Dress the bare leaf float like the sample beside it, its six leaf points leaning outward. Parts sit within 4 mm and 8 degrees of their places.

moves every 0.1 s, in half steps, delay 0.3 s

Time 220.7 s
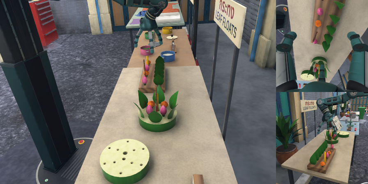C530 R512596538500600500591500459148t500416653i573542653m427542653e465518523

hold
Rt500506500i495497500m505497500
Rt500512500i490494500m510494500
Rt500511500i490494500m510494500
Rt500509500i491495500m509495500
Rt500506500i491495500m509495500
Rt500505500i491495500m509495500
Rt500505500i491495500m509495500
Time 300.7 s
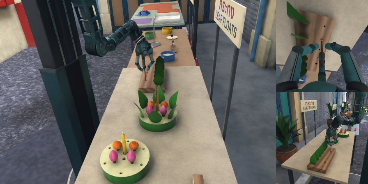C530 R503627536500600500409500542021t500481652i516509652m483510652e449575489

Rt500503501i498499501m502499501
Ri496498500m503498500
Rt500504500i495497500m504498500
Rt500505500m504498500
Rt500505500i496497500m504498500
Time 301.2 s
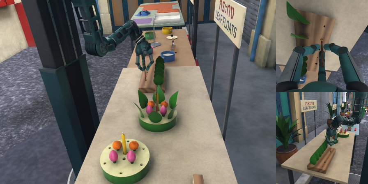C530 R503627536500600500409500542012t500486652i512507653m487508652e449575489

Rt500501499i497499499m502499499
Rt500504497i493496495m507496496
R500498500t500506496i491495494m509495494
R500482500
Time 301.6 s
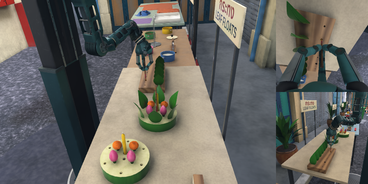C530 R503627536500600500409500542004t500490653i508505653m490506653e449575489

R500464500i493496496m507496496
R500454498
R501450494
R504446473498506500500
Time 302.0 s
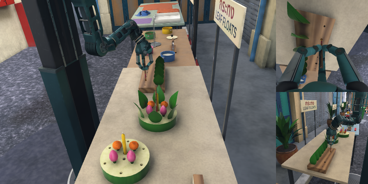C530 R503626536500600500409500542002t500490652i507504652m491505652e449575489

R510444448496514499500
R519444418495520497500
R528442398497524494500
R533442389497528492500
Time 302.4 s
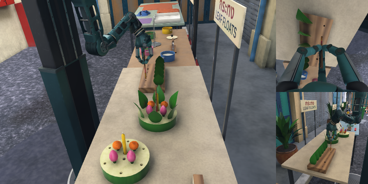C530 R503615534500600500410500544002t500490652i507504652m491505652e449575489

R535444389498528488500
R535446389500526486500
R532448385497526484500
R530452384497526484500
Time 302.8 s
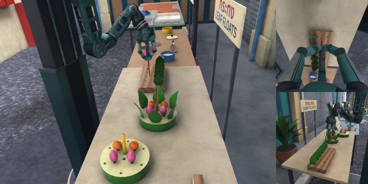C530 R510601511505600498421505561002t500490652i507504652m491505652e447575485

R526454381497526482500
R519460377497526484500
R510466375497526484500
R502472374496526486500
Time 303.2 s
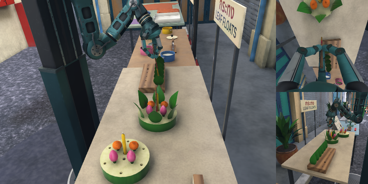C530 R517591487515599497434512574002t500490652i507504652m491505652e446575483

R494480373494528491500
R484488373493528495500
R476496372492528499500
R466504376492528503500
